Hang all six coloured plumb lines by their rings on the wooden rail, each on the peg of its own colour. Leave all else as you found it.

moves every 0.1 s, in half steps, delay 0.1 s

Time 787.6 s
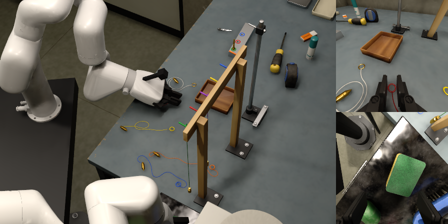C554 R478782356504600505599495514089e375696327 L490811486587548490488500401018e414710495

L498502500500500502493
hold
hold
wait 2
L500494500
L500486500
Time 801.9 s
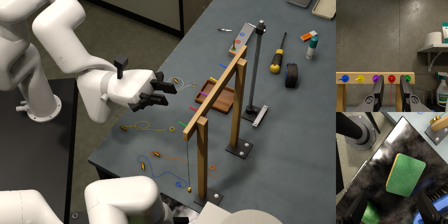C554 R478782356504600505599495514089e375696327 L488718419578461452448500415031e392700485

hold
hold
hold
hold
hold
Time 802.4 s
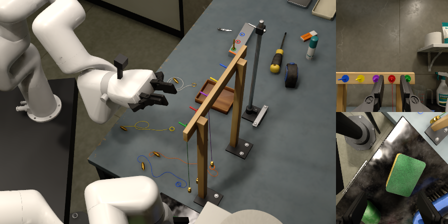C554 R478782356504600505599495514089e375696327 L488718419579461452448500415031e392700485

hold
hold
hold
hold
hold
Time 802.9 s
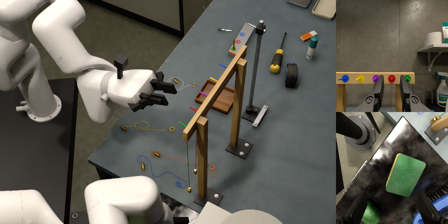C554 R478782356504600505599495514089e375696327 L488718419579461452448500415031e392700485

hold
hold
hold
hold
hold
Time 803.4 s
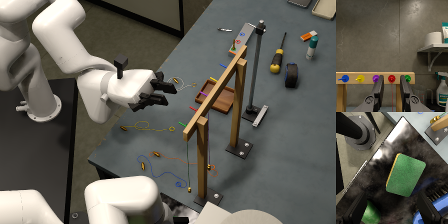C554 R478782356504600505599495514089e375696327 L488718419579461452448500415031e392700485

hold
hold
hold
hold
hold
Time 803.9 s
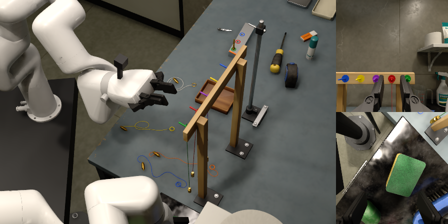C554 R478782356504600505599495514089e375696327 L488718419579461452448500415031e392700485

hold
hold
hold
hold
hold
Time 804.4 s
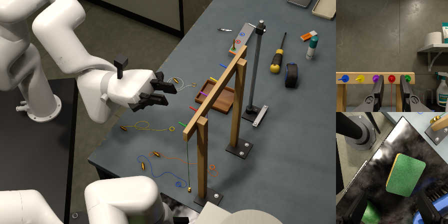C554 R478782356504600505599495514089e375696327 L488718419579461452448500415031e392700485

hold
hold
hold
hold
hold
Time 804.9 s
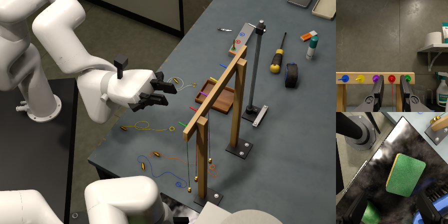C554 R478782356504600505599495514089e375696327 L488718419579461452448500415031e392700485

hold
hold
hold
hold
hold
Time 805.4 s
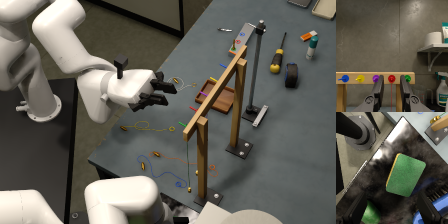C554 R478782356504600505599495514089e375696327 L488718419579461452448500415031e392700485

hold
hold
hold
hold
hold
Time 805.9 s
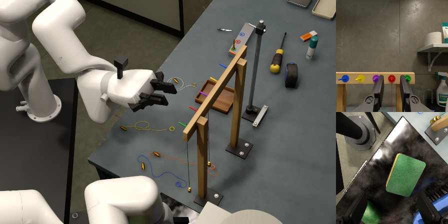C554 R478782356504600505599495514089e375696327 L488718419579461452448500415031e392700485

hold
hold
hold
hold
hold
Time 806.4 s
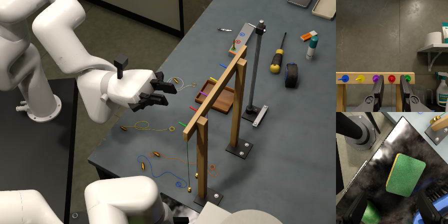C554 R478782356504600505599495514089e375696327 L488718419579461452448500415031e392700485

hold
hold
hold
hold
hold
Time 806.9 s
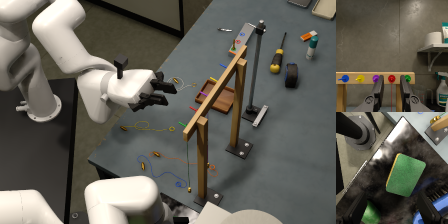C554 R478782356504600505599495514089e375696327 L488718419579461452448500415031e392700485

hold
hold
hold
hold
hold
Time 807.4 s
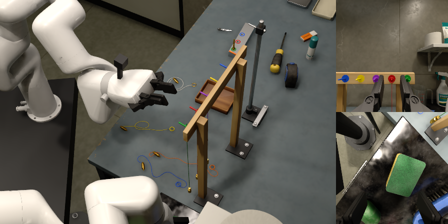C554 R478782356504600505599495514089e375696327 L488718419579461452448500415031e392700485

hold
hold
hold
hold
hold
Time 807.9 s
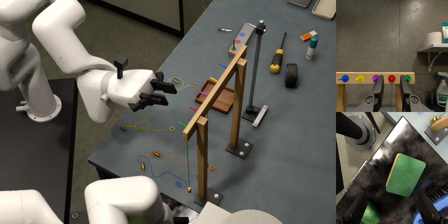C554 R478782356504600505599495514089e375696327 L488718419579461452448500415031e392700485

hold
hold
hold
hold
hold
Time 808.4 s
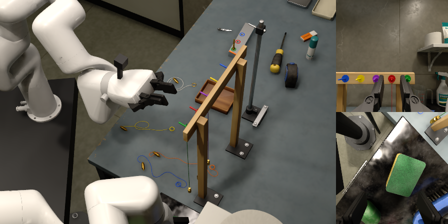C554 R478782356504600505599495514089e375696327 L488718419579461452448500415031e392700485

hold
hold
hold
hold
hold
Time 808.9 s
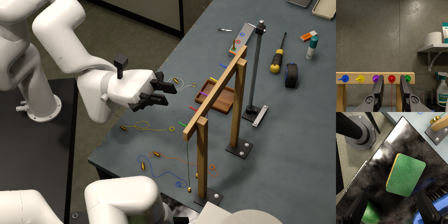C554 R478782356504600505599495514089e375696327 L488718419579461452448500415031e392700485

hold
L506512500508508506500
L514530501516516511500
L525556513521518515500
L530582511523522517500
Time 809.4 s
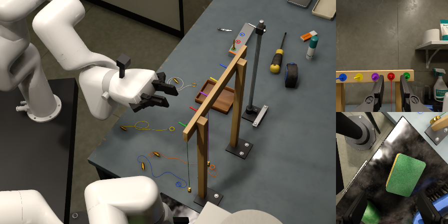C554 R478782356504600505599495514089e375696327 L489720419577466446444502417031e391700486

L535598513523522517500
L539602514523522515500
L537604513523522515500
L537604515523522517500
L537606515523522517500e560532502
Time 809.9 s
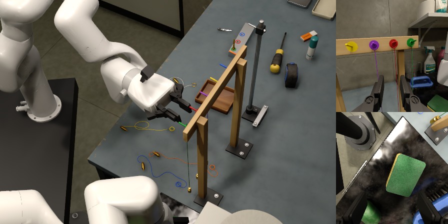C554 R478782356504600505599495514089e375696327 L497742422570488429430508429031e401703488

L535604513523522517500e562538500
L535606513523522517500
L533604515523522517500
L533604513523522517500
L531602513523522515500
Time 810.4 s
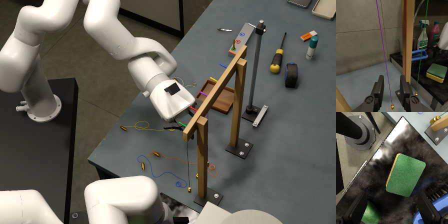C554 R478782356504600505599495514089e375696327 L506768425556511418417508445031e417713489

L533606513523522515500
L531604515523522517500
L526600511523520517500
L522590509523520515500
L514574505523522515500
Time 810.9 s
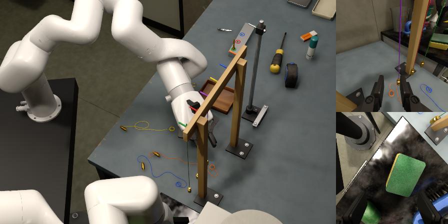C554 R478782356504600505599495514089e375696327 L513794428537534413407505462031e432729491

L508548506521520515500
L500520500514512509500
hold
hold
hold
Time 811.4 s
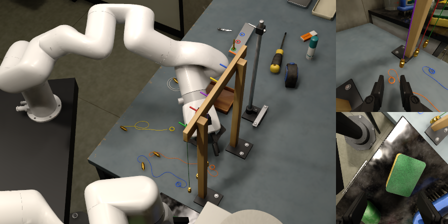C554 R478782356504600505599495514089e375696327 L515806429522548415403500475031e438741490

hold
hold
hold
hold
hold
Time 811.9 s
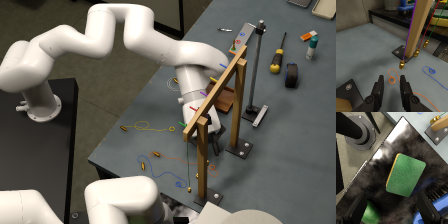C554 R478782356504600505599495514089e375696327 L515805429522549415403500475031e438741490

hold
hold
hold
hold
hold
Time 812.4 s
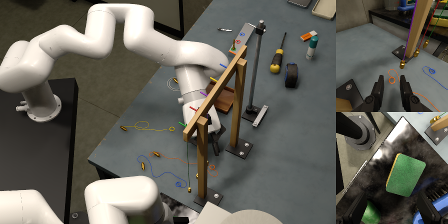C554 R478782356504600505599495514089e375696327 L515805429522549415403500475031e438741490

hold
hold
hold
hold
hold
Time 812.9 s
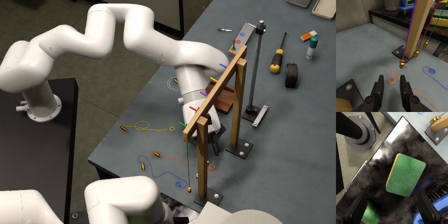C554 R478782356504600505599495514089e375696327 L515805429522549415403500475031e438741490

hold
hold
hold
hold
hold
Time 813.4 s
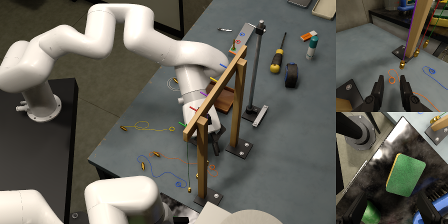C554 R478782356504600505599495514089e375696327 L515805429522549415403500475031e438741490

hold
hold
hold
hold
hold
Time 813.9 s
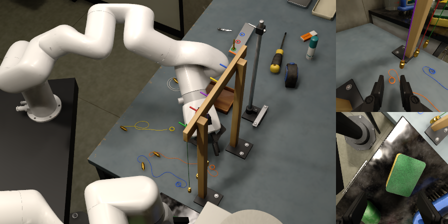C554 R478782356504600505599495514089e375696327 L515805429522549415403500475031e438741490

hold
hold
hold
hold
hold
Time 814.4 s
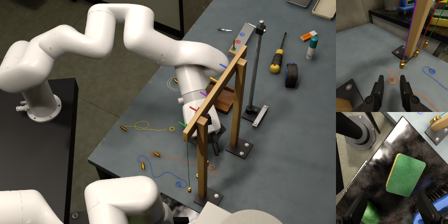C554 R478782356504600505599495514089e375696327 L515805429522549415403500475031e438741490

hold
hold
hold
hold
hold
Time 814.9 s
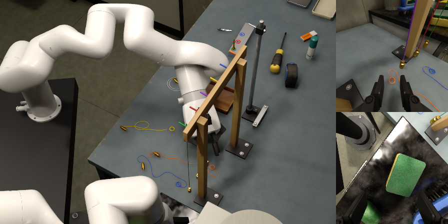C554 R478782356504600505599495514089e375696327 L515805429522549415403500475031e438741490

hold
hold
hold
hold
L504514494500500500492
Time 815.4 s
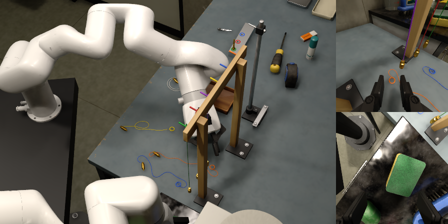C554 R478782356504600505599495514089e375696327 L515805429522549415403500475031e438741490

L507526486
L507530480
L507518480
L503512486
L500514492
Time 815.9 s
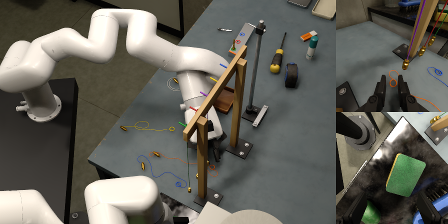C554 R478782356504600505599495514089e375696327 L517810426522548415403500475023e439746489

hold
L502502498
L502502496
L502502494
hold
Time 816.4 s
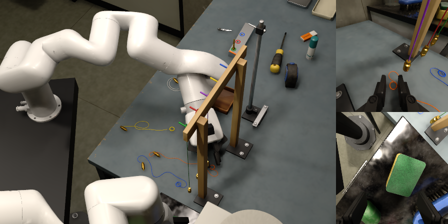C554 R478782356504600505599495514089e375696327 L517811425522548415403500475023e440747488

L500502496500500500495
hold
L500504498
hold
hold
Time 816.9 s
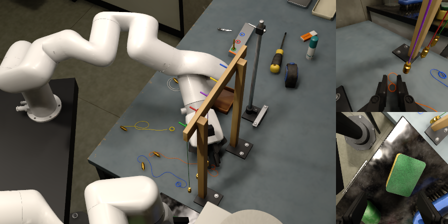C554 R478782356504600505599495514089e375696327 L517811424522548415403500475018e440747488

hold
hold
hold
hold
hold
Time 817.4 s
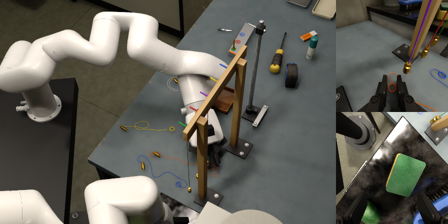C554 R478782356504600505599495514089e375696327 L517811424522548415403500475018e440747488

hold
hold
hold
hold
hold
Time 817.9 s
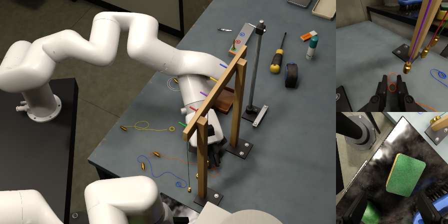C554 R478782356504600505599495514089e375696327 L517811424522548415403500475018e440747488

hold
L500504500500500500494
hold
hold
hold
